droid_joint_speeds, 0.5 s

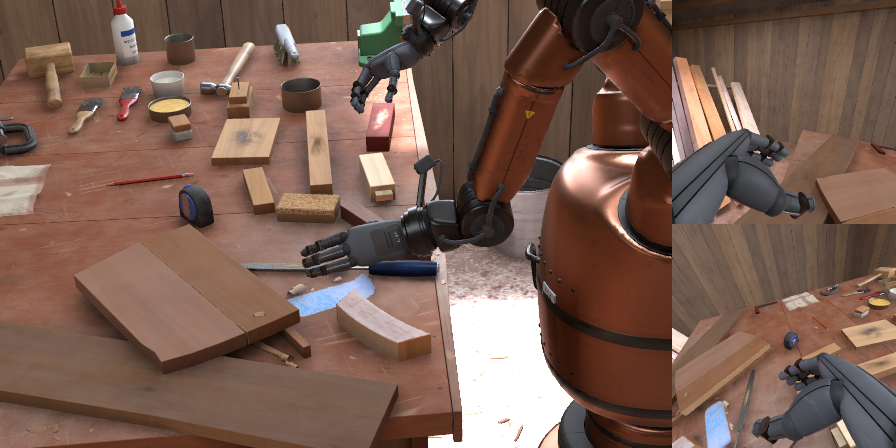R joints 33 14 5 129 93 25 -66, 449 -244 249, 25 79 -56, 83 -47 -29, 56, tips 13 9 106, 18 75 106, 3 79 105, -10 81 102. L joints 13 28 -11 133 -24 -56 53, 521 248 239, 65 -56 -52, -72 -66 -19, 55, tips 13 -10 106, 18 -75 107, 3 -79 105, -10 -81 102. Torso joints 238. Camera 461 1541 985, 3 -88 -48, -100 -1 -6

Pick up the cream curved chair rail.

[-0.21, 0.50, 0.12, -0.27, 0.07, 0.04, -0.59, 0.14, -0.002, -0.038, -0.001, 0.000, 0.020, -0.003, 0.000, 0.011, 0.000, 0.000, 0.000, 0.000, 0.00, 0.01, 0.00, -0.01, -0.02, 0.03, 0.00, 0.12, -0.002, 0.049, 0.001, 0.000, -0.026, 0.000, 0.000, -0.011, -0.001, 0.000, 0.000, 0.000, 0.000]
